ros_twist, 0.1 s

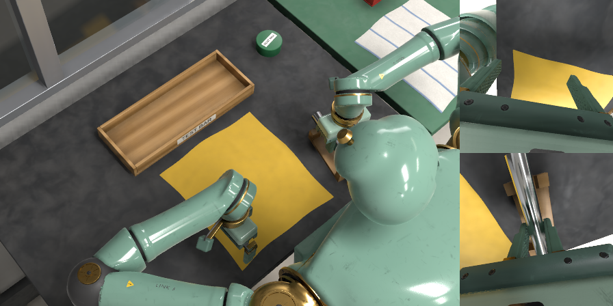R 340 -219 48, -1 0 -100, -22 -97 0, 25. L 307 138 85, 1 -1 -100, 100 1 1, 110. Base. Camera -79 510 1363, 37 -34 -87, -64 -77 3

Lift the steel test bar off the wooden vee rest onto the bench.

right_twist: {linear: {x: 0.010, y: 0.111, z: 0.142}, angular: {x: -0.01, y: -0.05, z: -0.65}}
right_gripper: {position: 0.000}
left_twist: {linear: {x: 0.000, y: 0.000, z: 0.000}, angular: {x: 0.00, y: 0.00, z: 0.00}}
left_gripper: {position: 0.110}
cmd_vel: {linear: {x: 0.000, y: 0.000}, angular: {z: 0.00}}
